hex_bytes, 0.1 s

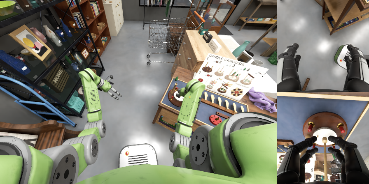R 360 632 402, 19 91 37, -90 1 44, 29, tips 18 -23 147, 18 22 147, -18 22 147, -18 -22 146. L -193 611 438, 40 89 23, 56 -3 -83, 126, tips 18 74 147, 18 -74 147, -18 -74 147, -18 74 147. Base. Camera 739, 0 82 57, 100 0 0

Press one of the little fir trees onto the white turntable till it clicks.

8297087D480B835829C33800800800800800800800800800800800800800800800800800800000800800800800800800800800800800800800800800800
